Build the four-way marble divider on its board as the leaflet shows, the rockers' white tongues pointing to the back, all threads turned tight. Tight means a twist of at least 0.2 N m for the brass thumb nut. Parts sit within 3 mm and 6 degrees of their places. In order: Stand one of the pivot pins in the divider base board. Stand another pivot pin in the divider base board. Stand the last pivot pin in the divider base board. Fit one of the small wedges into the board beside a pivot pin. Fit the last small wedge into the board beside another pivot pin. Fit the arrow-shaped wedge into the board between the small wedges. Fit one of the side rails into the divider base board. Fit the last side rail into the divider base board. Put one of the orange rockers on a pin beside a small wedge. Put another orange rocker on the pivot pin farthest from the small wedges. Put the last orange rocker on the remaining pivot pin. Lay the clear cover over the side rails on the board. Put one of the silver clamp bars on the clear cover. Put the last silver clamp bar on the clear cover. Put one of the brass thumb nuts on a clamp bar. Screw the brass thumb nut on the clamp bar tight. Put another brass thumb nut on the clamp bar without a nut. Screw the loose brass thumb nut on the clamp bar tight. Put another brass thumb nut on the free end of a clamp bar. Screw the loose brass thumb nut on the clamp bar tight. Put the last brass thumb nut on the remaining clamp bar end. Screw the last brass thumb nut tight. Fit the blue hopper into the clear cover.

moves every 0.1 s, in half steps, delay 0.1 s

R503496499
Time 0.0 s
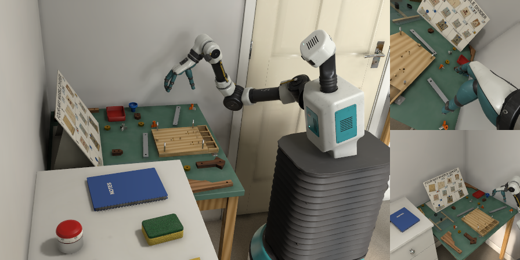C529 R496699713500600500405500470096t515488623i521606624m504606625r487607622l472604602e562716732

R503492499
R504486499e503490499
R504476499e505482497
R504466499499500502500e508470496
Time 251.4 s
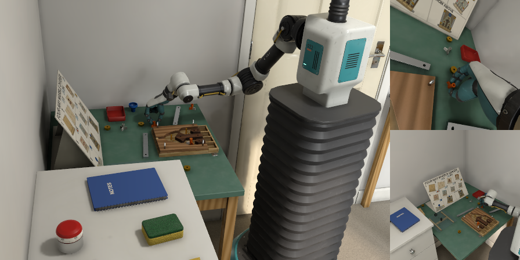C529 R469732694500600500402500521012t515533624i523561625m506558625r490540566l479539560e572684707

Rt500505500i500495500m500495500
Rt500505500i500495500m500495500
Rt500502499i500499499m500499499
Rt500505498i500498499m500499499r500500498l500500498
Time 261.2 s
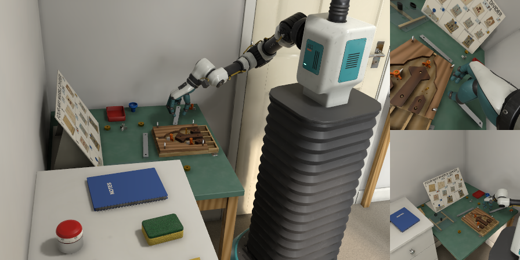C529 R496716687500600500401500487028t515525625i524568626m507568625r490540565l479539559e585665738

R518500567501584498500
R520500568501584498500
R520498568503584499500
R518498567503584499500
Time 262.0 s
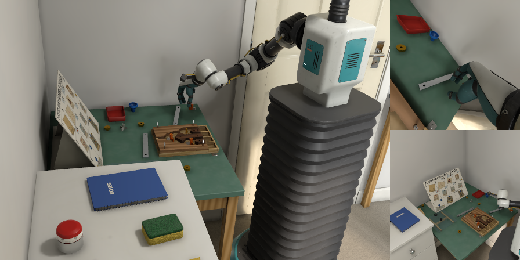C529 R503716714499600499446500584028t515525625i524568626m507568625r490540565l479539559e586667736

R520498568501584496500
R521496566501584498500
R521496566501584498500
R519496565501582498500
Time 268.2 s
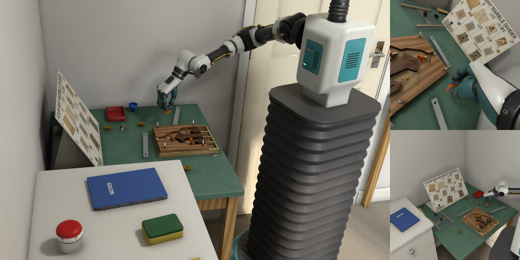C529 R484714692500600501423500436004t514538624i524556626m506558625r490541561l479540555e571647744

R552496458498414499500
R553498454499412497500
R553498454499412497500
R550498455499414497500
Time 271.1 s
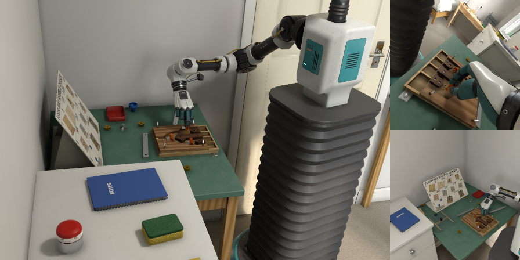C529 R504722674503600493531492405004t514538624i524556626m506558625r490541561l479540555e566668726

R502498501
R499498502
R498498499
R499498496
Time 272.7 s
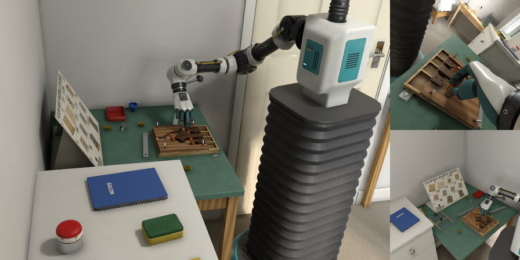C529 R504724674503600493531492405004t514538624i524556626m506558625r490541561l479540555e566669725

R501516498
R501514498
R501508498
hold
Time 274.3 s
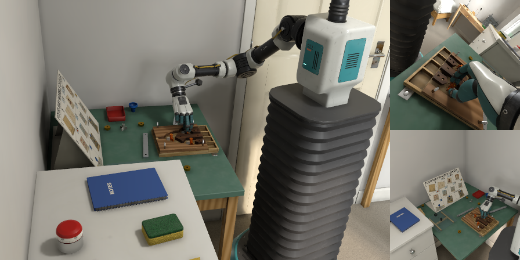C529 R504728674505600492532491406018t515531625i524563625m506564625r490541562l478540556e566672722

Rr500500502l500500502
R501496498r500500502
R501494498
Rr500500501l501500501
R503490499
R503484499l500499501
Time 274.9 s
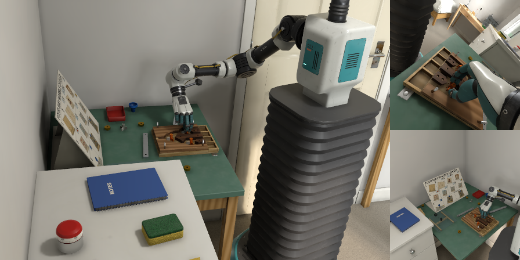C529 R504728674505600492532491406018t515530625i523563625m506564625r490540566l478540559e566672722

R502478501l500499501
R500478500
R501476498
R503472497
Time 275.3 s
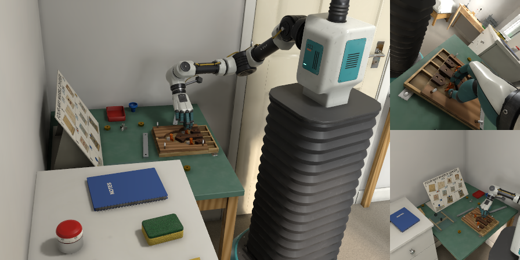C529 R504725674504600492532491406018t515530625i523563625m506564625r490540566l478539560e566670724

R503474499
hold
hold
hold
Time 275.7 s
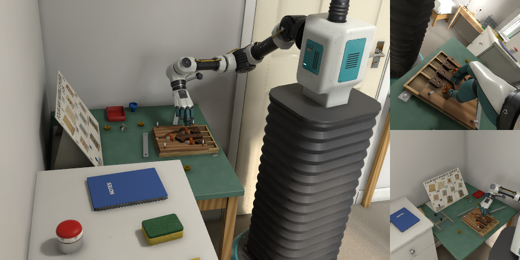C529 R504721674504600492532491406018t515530625i523563625m506564625r490540566l479539560e565668726

R497482497496510499500t500499500i500501500m500501500
R491468495492524498500
R485472495485544499500
R482488492479558500500
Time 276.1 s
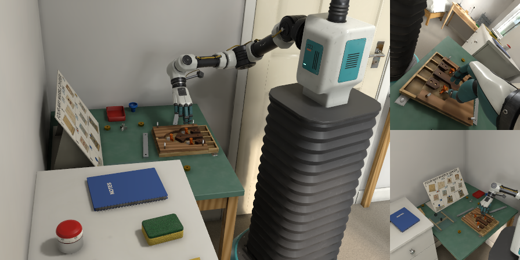C529 R503717674504599488522487403020t515529625i523564625m506564625r490540566l479539560e566665729

R484502493477562501500
R485512493480556504500
R491526495488534505500
R495536496495514503500
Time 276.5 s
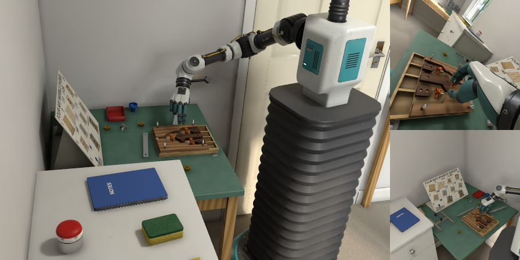C529 R499718672496597474484474405020t514529625i523564625m506564625r490540566l479539560e571655739

R499528496
hold
hold
hold
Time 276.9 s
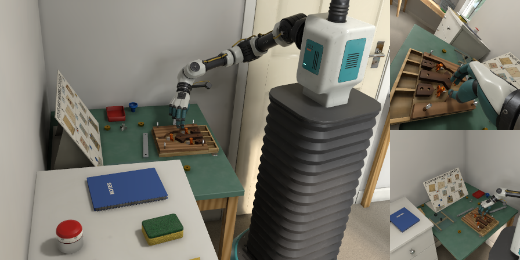C529 R499723672495596473482472406020t514529625i523564625m506564625r490540566l479539560e573659738

R503506497
R504516495
R504522495
R501520496
R501514498
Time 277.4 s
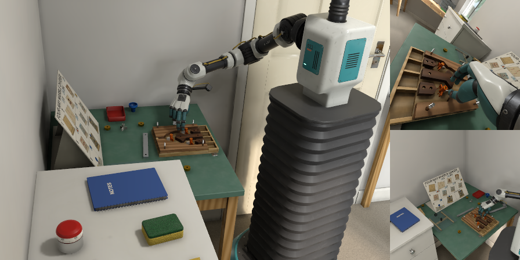C529 R499726671495596473482472406020t514529625i523564625m506564625r490540566l479539560e574662736

R501508498
hold
R502498494
hold
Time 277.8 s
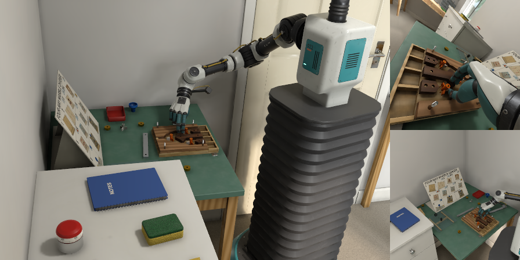C529 R499729671495596473482472406020t514529625i523564625m506564625r490540566l479539560e574664734

R502498494
R501498496
hold
R500496500
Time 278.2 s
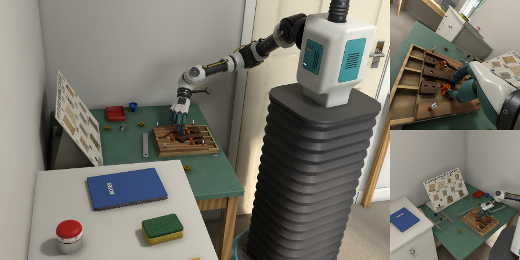C529 R499729671495596473482472406020t514529625i523564625m506564625r490540566l479539560e574665734

R499494504
R501488504
R502482501
R501472498
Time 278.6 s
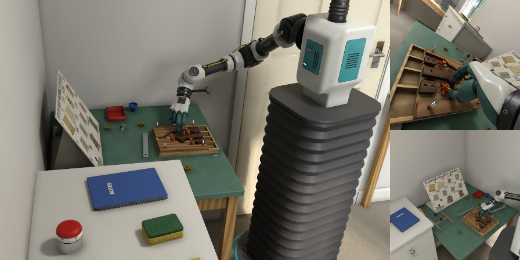C529 R499728671495596473482472406020t514529625i523564625m506564625r490540566l479539560e574664735

R501468498
R501476498
hold
hold
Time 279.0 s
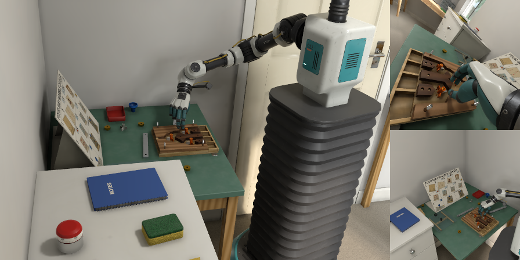C529 R499723671494596473482473406020t514529625i523564625m506564625r490540566l479539560e573659738

R494472481501504498500t501495500i500505500m500505500
R485450462503508499500t501494500i500506500m500506500
R471456434506514500500t500495500
R460480411509518499500
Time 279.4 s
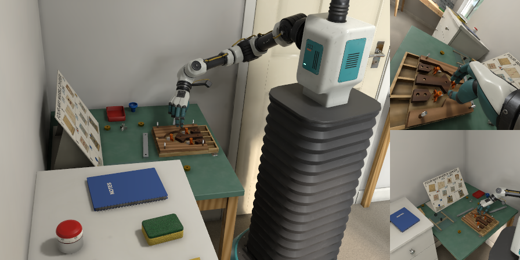C529 R497719668495596474479473406028t515525625i523568625m506568625r490540566l479539560e572659737

R451494392509524497500i500501500
R444496383511526497500
R441498378512528495500
R440496373512528495500
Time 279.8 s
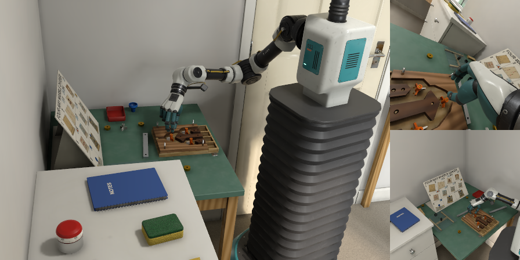C529 R488717650493598481465479409032t515523625i524571625m506570625r490540566l479539560e571680713

R441496371512528495500
R441496371514528496500
R441498371513528494500
R442498369513530494500
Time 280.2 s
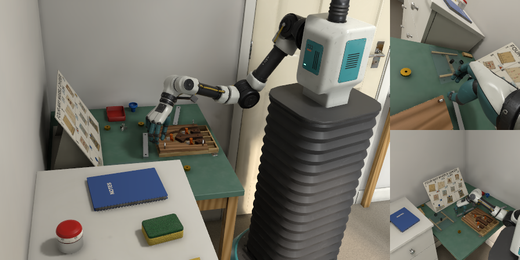C529 R476716625494599489447488416032t515523625i524571625m506570625r490540566l479539560e564687675

R445498377512528495500
R449498385510526495500
R459502407508520496500
R471512434505514497500
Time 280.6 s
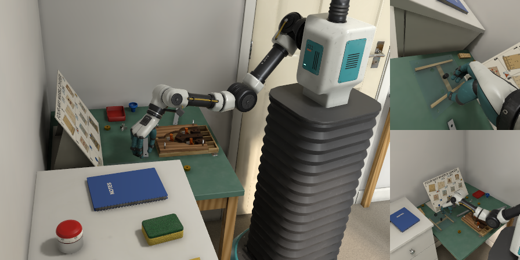C529 R464717601499600497432497427032t515523625i524571625m506570625r490540566l479539560e555675647

R485518463
R494512485502502501500
hold
hold
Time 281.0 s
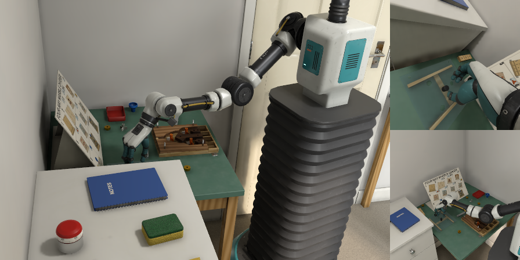C529 R460719592501600500427500431032t515523625i524571625m506570625r490540566l479539560e550666639

hold
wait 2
R504498499
hold
hold
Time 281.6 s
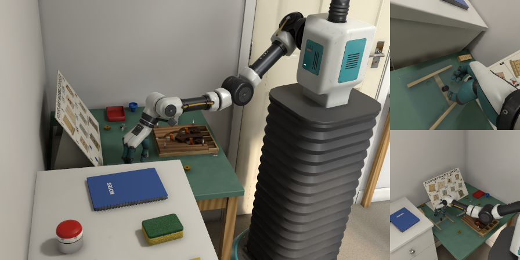C529 R460719592500600500427500431032t515523625i524571625m506570625r490540566l479539560e550666639

hold
R504520499
R506542500499502502500
R506550500
R504538501
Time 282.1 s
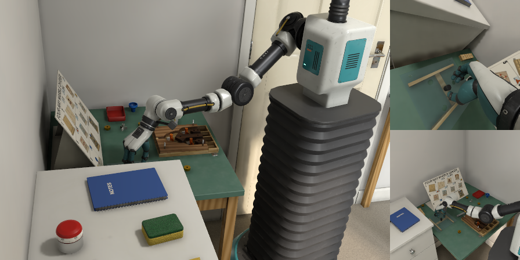C529 R460724592500600500427500431032t515523625i524571625m506570625r490540566l479539560e550666639

R503520499
hold
hold
hold
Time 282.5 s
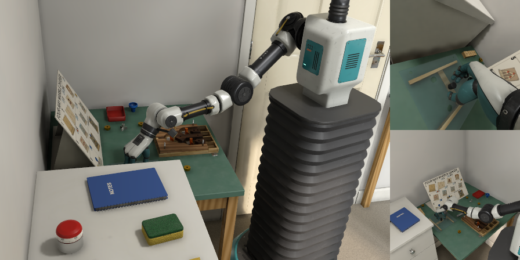C529 R460730592500600500427500432032t515523625i524571625m506570625r490540566l479539560e549665639

hold
Rt500506500i500495500m500495500
hold
Rt500506500i500495500m500495500
Rt500505500i500495500m500495500
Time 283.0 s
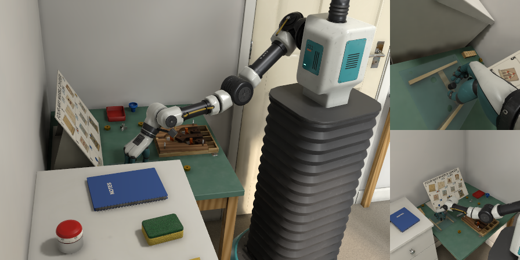C529 R461730592500600500427499432025t515527625i524567625m506567625r490540566l479539560e550665639

Rt500505500i500495500m500495500
Rt500505500i500495500m500495500
Rt500505500i500494500m500495500
Rt500501500i500494500m500499500
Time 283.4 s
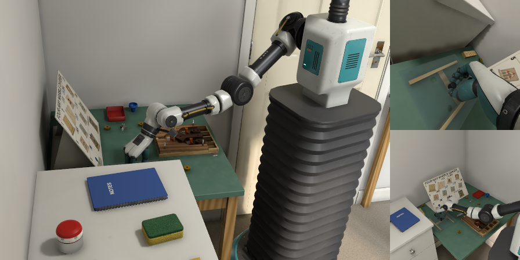C529 R461730592500600500427499432014t515533625i524561626m506562626r490540566l479539560e550665639

Rt500504499i500498499m500498499
Rt501509497i499498498m500496498r500500498l500501498
Rt501510497i499498498r500500497l501500497
Ri499497499m500496498l501501497
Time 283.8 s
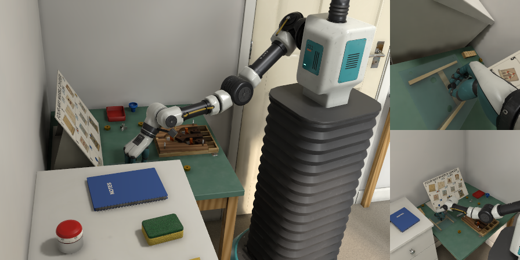C529 R461730592500600500427500432011t515534625i524560626m506560626r490540566l478539559e550665639

Ri499496499r500500497l501501497
Rr500500497
Rl500500498
Rr500500497l500500498
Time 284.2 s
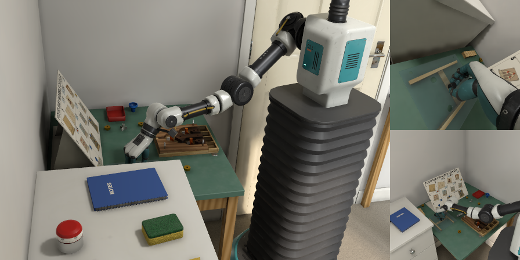C529 R461730592500600500427500432011t515534625i524560625m506560625r490540561l479540555e550665639

hold
Rr500501497l500501498
hold
R502494501
Rr500501499l500501499
hold
R503494499
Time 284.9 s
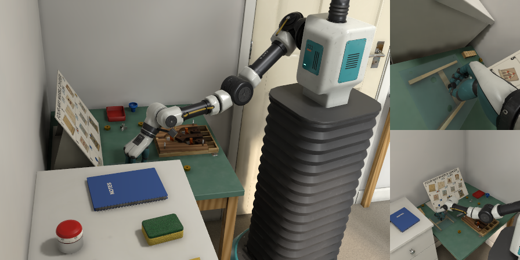C529 R460730592500600500427500432011t515534625i524560625m506560625r490541557l478542552e550665639

Rr499501499
hold
R503488499
R503460499
R505430504
R517420526m500495498
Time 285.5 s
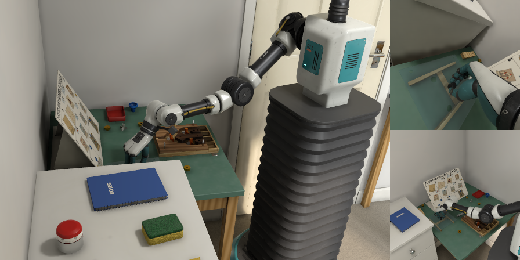C529 R460725592500600500427499432011t515535625i524560625m506561625r489542556l478542552e550666639

R531430552t500510497i499495499r500501499l500500499
R546452578t500511496i499494498m500494497
R556474598
R566492614
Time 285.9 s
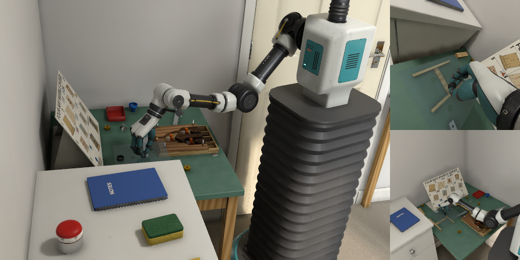C529 R467713603499600499427499432010t515535624i523560625m506560625r490543556l478542551e557675645

R567498618t501511497
R567498618
R567498618
R568498621
